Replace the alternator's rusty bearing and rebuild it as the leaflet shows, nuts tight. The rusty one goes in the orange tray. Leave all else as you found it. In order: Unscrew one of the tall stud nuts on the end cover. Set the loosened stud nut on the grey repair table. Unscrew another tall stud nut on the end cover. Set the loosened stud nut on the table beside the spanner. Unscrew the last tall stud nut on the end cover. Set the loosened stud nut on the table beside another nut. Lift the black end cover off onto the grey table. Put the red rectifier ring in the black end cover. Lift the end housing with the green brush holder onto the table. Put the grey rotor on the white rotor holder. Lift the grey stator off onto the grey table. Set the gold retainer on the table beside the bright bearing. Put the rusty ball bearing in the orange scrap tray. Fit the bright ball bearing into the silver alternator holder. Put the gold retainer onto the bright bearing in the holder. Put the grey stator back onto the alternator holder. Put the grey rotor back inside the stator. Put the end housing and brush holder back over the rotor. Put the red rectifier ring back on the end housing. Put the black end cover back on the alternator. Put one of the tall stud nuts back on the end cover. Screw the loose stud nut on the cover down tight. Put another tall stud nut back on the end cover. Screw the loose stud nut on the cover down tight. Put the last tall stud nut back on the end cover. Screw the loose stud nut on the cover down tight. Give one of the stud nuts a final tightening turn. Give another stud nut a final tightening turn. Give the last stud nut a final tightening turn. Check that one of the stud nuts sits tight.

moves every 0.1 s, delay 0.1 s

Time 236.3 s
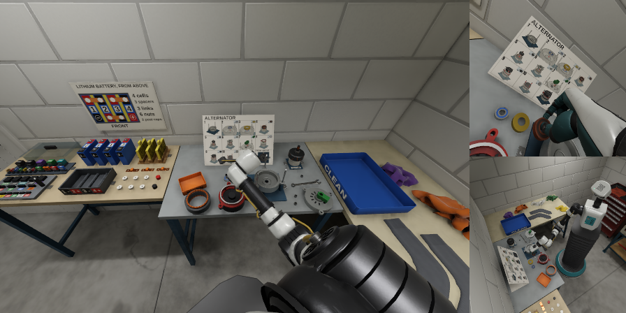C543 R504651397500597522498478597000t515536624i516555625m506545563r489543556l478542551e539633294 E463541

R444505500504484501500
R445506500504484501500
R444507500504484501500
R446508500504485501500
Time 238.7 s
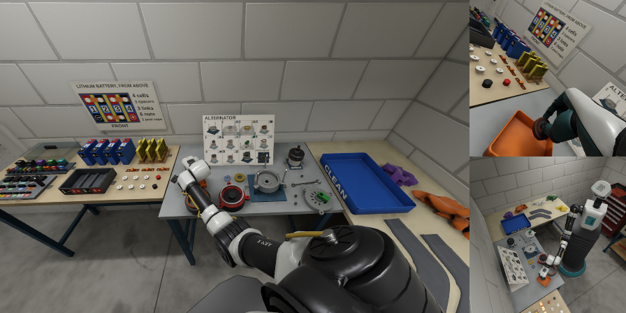C543 R439663398481594529450466579000t515536624i516555625m506545563r489543556l478542551e500624296 E463541

R503521496
R502524497t502519492i504482492
R501524497t501512496i502488496
R500521498t501509497i498491497
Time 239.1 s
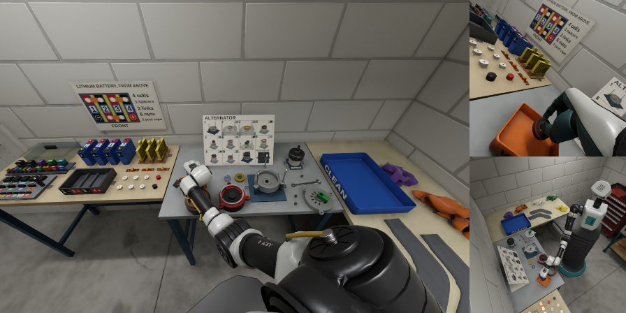C543 R440673397482594529450466579000t514537623i524555625m506545563r489543556l478542551e500625296 E463541

R500516499t504508498i493491496
R500511499t506509498i499490496
R500505499
Rt504512496
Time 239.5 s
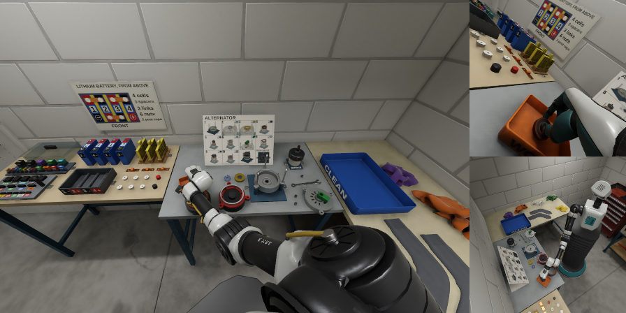C543 R440680397481594529450466579000t514535624i516556625m506545563r489543556l478542551e500623297 E463541

R500498498
Rt503512496i501489496
hold
Rt502506498i501494498
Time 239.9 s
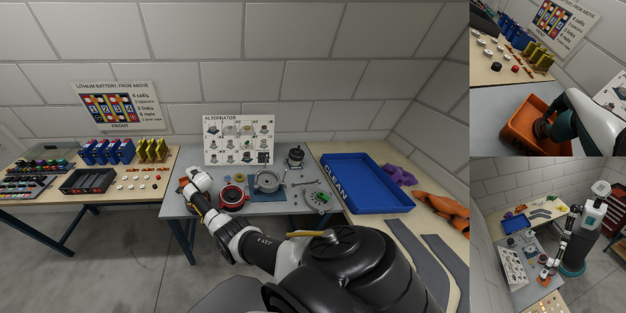C543 R440680397482594529450466579000t515536624i516556625m506545563r489543556l478542551e500623297 E463541

Rt501500500i501500500
Rt500498500i500502500
Rt500496500i500504500
hold
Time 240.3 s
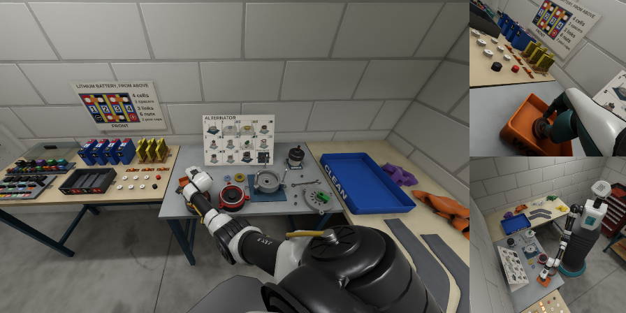C543 R440680397482594529450466579003t515534624i516558626m506545563r489543556l478542551e500623297 E463541

Rt500498500i500503500m500500501r500499501l500500501
Ri499502500m500498504r500498504l501498503
Rr500499504l500499503
R500493499m500498504r500500503
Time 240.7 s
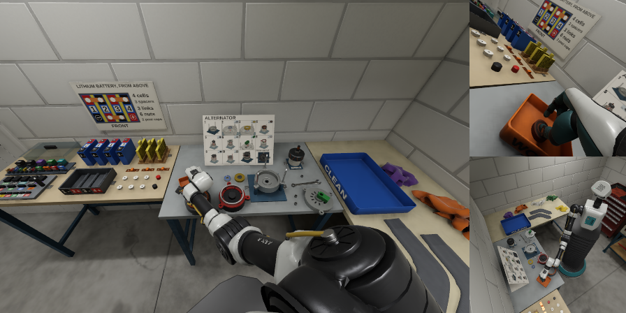C543 R440680397482594529450466579006t515531624i516562626m506544565r490542558l478541553e500623297 E463541

R500485499m500500502r500500502l500500502
R504477500499499499500t500488500i499512500m500500502r500500502l501498503
R512472501498498498500t500484500i499516500m500499503r500500502
R525474504496497497500m500500502r500500502l501499503
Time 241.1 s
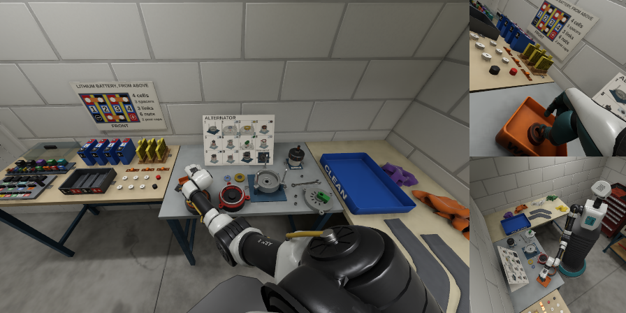C543 R442674398482594528449467579015t515526624i515568626m506543568r490542561l478540556e502625296 E463541

R538481507494496496500m500501505r500500502
R546490508492495495500r500500502
R550497509491494494500r500500502l500500502
R551502509491494493500
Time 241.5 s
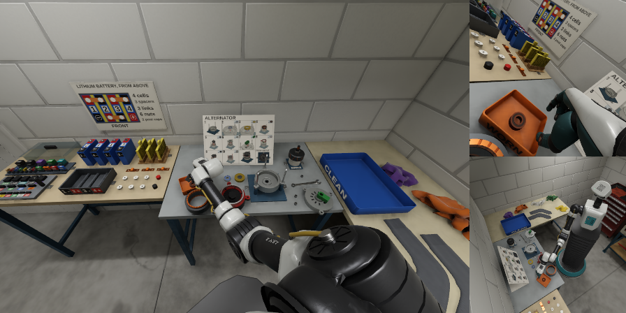C543 R457668401486597519443477579030t515515624i515578626m506543573r490542564l479539558e513626302 E463541

R551506509491494493500r500499501
R549508509492495493500r500499501
R546509508493496494500
R538508507495497496500
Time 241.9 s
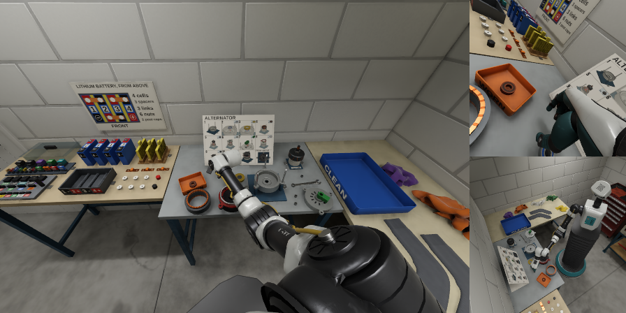C543 R477671404495600506435492576031t515515624i515578626m506543574r490541565l478539560e524623309 E463541

R528506504497498497500
R517503502
R507500500500499499500
hold
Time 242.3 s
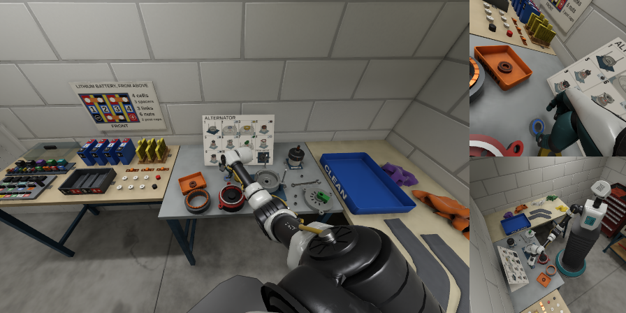C543 R488674406498600502433497574031t515515624i515578626m506543574r490541566l478539560e529621312 E463541

hold
hold
R500508498
R501517498499501500500
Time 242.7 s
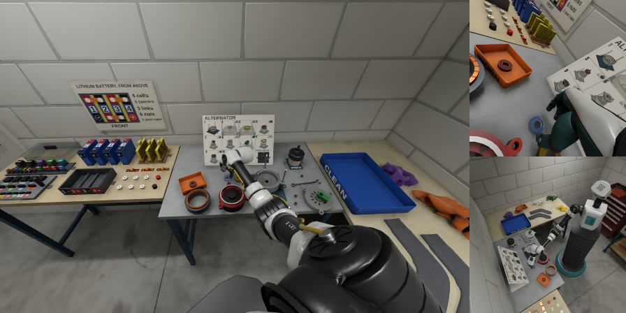C543 R488675406498600502432497574031t515515624i515578626m506543574r490541566l478539560e528621312 E463541

R501521498
R500517499500500500500
R500510498
hold
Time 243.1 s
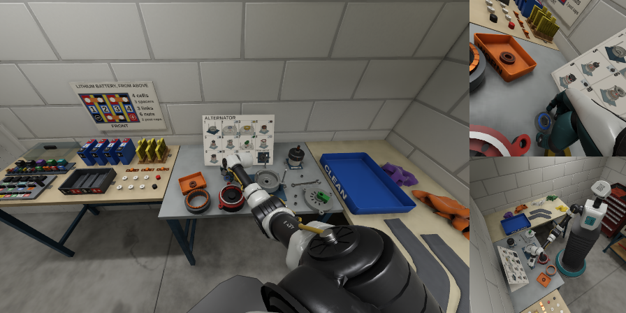C543 R488683406498600501433498574031t515515624i515578626m506543574r490541566l478539560e526620312 E463541

hold
Rt500505501i500494500
hold
Rt500505500i500494500
Rt500505500i500494500
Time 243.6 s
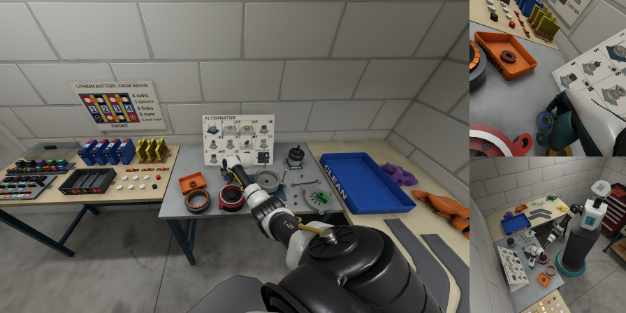C543 R488683406498600502433498574025t515519625i515573626m506543574r490541566l478539560e526620312 E463541

Rt500506500i500494500
Rt500501500i500497500
Rt501507498i501493498m500500499r500500499l501500499
Rt501512497i502488497m500500497r500500497l501500497
R500498499t501515496i502485496
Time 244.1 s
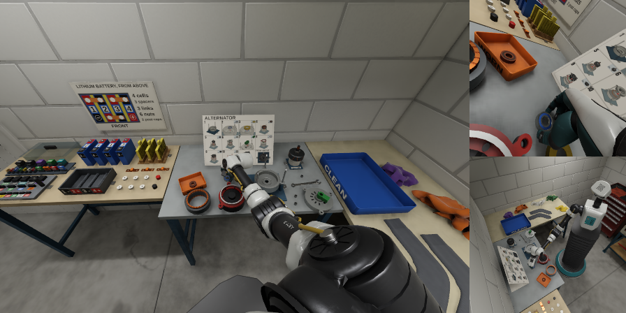C543 R488683406498600501433498574021t515521624i515570625m506543573r490541564l479539559e526620312 E463541

Rm500500497r500500497l501500497
Rt501515497m500500497r500500497l501501497
Rm500500497
Rm500500497r500500497l500500498
Rm500500497r500501497l500500498
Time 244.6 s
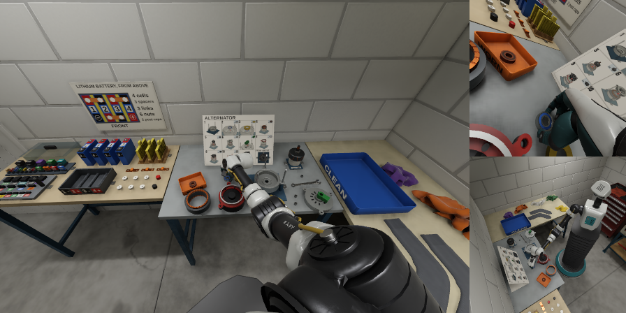C543 R488683406498600501433498574020t515522624i515570625m507543568r490541560l479540555e526620312 E463541

hold
R500496498m500500497r500501498l500501498
R500488498500501500500
R501478498500503500500
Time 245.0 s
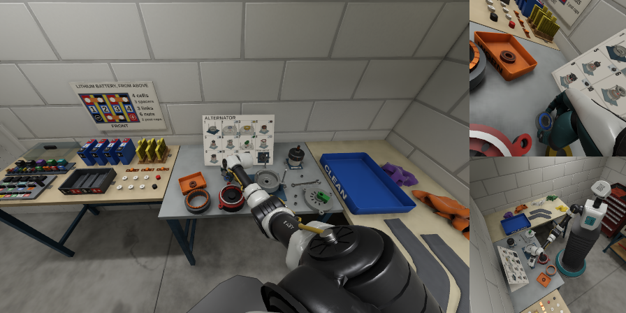C543 R488683406498600501433498574020t515522624i515570625m507544565r490541558l478540553e527621312 E463541

R506465497500507500500m500501499r500501499l500501499
R513458495500511500500
R521456493500515500500
R526460491500518500500
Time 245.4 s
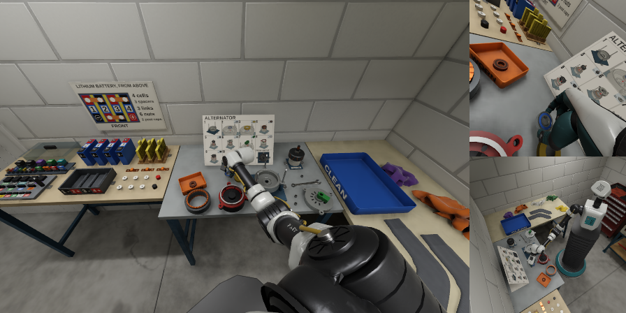C543 R492669405498600502442497581020t515522624i515570625m507544563r490542557l478541551e534624309 E463541

R530466490500519500500
R532471490500519500500
R533478490500518500500
R534481489500519500500
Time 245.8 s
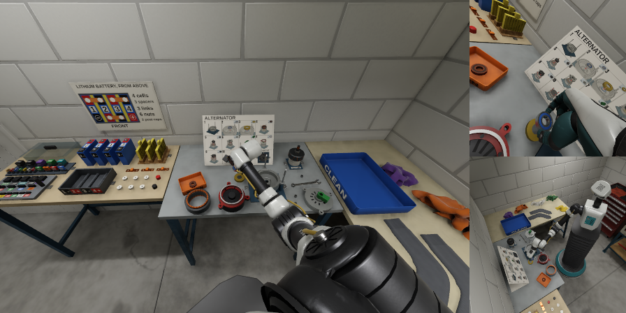C543 R504657402499600503465497594020t515522624i515570625m507544563r490542556l478542551e547625305 E463541

R534485489499519500500
R535487489499519500500
R537491489500519500500
R538496488500519499500
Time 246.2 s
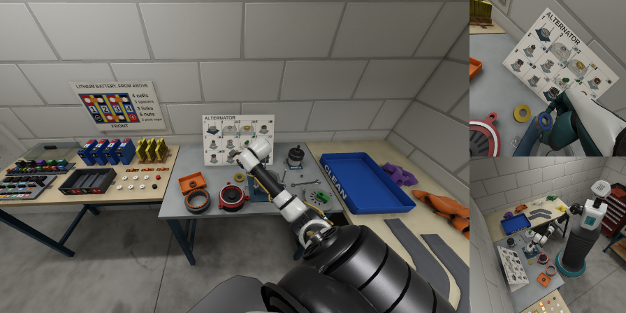C543 R519651398499600502491497600020t515522624i515570625m507544563r490542556l478542551e560623302 E463541

R540503487500518499500
R540510487500518500500
R534521489500517500500
R527529492499515500500
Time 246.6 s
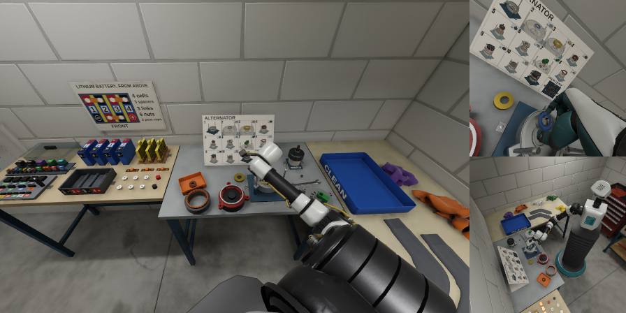C543 R535654393500600503517497599020t515522624i515570625m507544563r490542556l478542551e573619298 E463541

R515529495499511500500
R506522497500507500500
R500512498
R499503499
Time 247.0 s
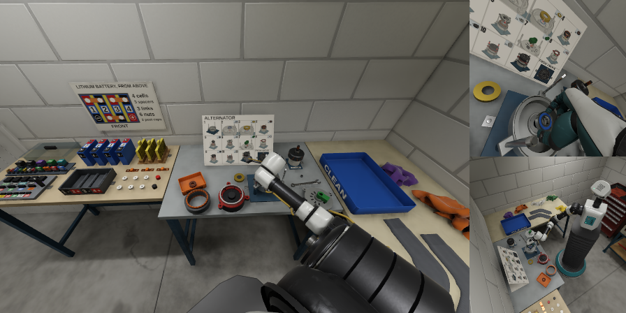C543 R540665391500600502530498595020t515522624i515570625m507544563r490542556l478542551e571622294 E463541

R500499500500500499500
hold
R499498499
R499499500
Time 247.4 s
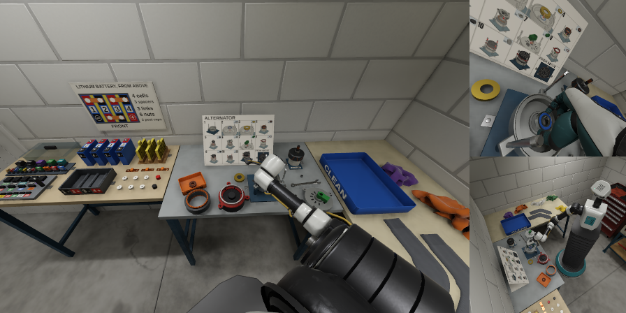C543 R541666392501600502531498595020t515522624i515570625m507544563r490542556l478542551e570622295 E463541

R499502501
R499505502
R499506501
R500505500
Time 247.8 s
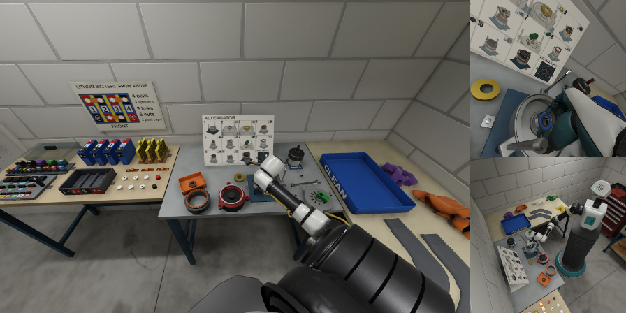C543 R541668392501600502531498595020t515522624i515570625m507544563r490542556l478542551e568623295 E463541

R500504499
R499504499
R499504499
R499503499
